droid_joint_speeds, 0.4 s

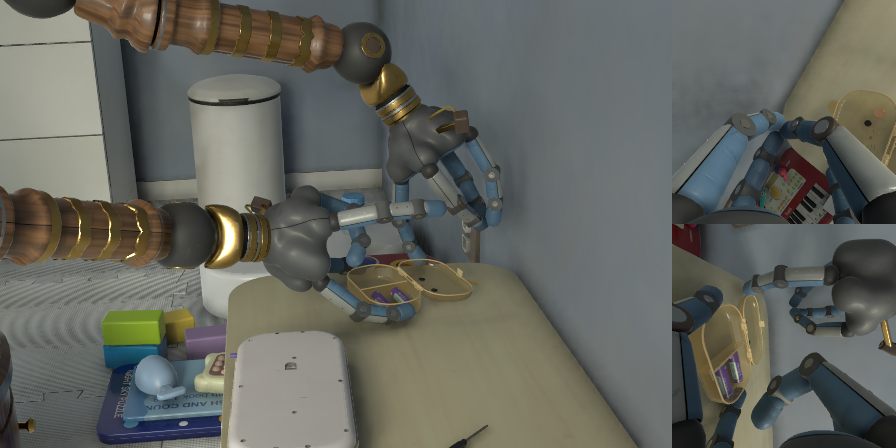R joints 34 30 -95 69 -70 -30 161, 809 33 414, 92 32 -21, 38 -69 62, 192, tips 0 -102 178, -26 0 113, 0 109 179, -95 1 178. L joints -34 51 75 50 -28 -47 45, 944 103 411, 55 -15 -82, -30 -95 -3, 1, tips 0 6 175, 16 4 181, 0 -14 179, -106 -1 179. Torso joints 64. Camera 653 -1072 846, 7 94 -34, 100 -9 -3

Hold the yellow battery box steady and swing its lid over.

[0.00, 0.00, 0.00, 0.00, 0.00, 0.00, 0.00, 0.03, 0.000, 0.000, 0.000, 0.000, 0.000, 0.000, 0.000, 0.000, 0.000, 0.000, 0.000, 0.000, -0.05, 0.02, -0.01, 0.10, -0.01, -0.09, 0.01, 1.00, 0.000, 0.000, 0.000, 0.000, 0.000, 0.000, 0.000, 0.000, 0.000, 0.008, 0.009, 0.002, 0.000]
